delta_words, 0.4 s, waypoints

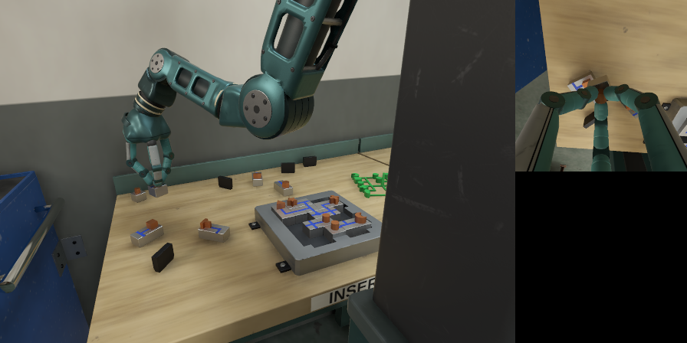R -242 238 608, 0 100 1, 100 0 -4, 10, tips 0 -13 152, 11 6 152, -11 7 152. Base. Camera 366, -2 36 93, 100 5 0

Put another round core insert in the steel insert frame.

R right 143 away 37 cw 6 close 1t500521488i475485481m524486482 B500500500
